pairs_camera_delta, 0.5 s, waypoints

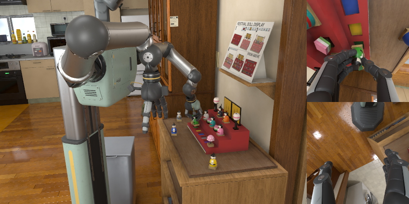R 0 68 968, 4 95 30, 36 -29 89, 126, tips 0 -75 145, 23 74 147, 0 74 147, -23 74 147. L 259 95 1691, 23 72 65, -97 15 18, 16, tips 0 15 145, 23 -11 146, 0 -19 147, -23 -11 145. Base. Camera 727, -4 -95 -30

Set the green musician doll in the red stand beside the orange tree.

R: position x=+0 y=+0 z=+0 rotation rx=+0.0 ry=+0.0 rz=-0.1 | L: position x=+1 y=+11 z=-1 grip=-15 thumb thumb_x=+0 thumb_y=-6 thumb_z=-2 index index_x=+0 index_y=-1 index_z=+0 middle middle_x=+0 middle_y=+9 middle_z=-3 ring ring_x=+0 ring_y=-1 ring_z=+0 | base forward=+0 left=+0 turn_left=+0.0
